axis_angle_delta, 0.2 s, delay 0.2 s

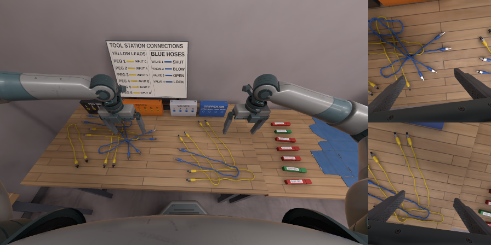R 485 -273 175, -1 1 -100, 0 -100 -1, 128. L 485 265 176, 0 0 -100, 0 -100 0, 128. Base. Head 0 52. Camera 135 -5 701, 61 0 -79, 0 -100 0

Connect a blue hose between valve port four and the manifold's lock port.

right position: -0.2 0.3 0.2; rotation: -0.99 -0.09 0.09 0.2
left position: -0.2 0.3 0.0; rotation: -0.99 -0.10 0.14 0.1
base: 1.6 -2.0 -2.1
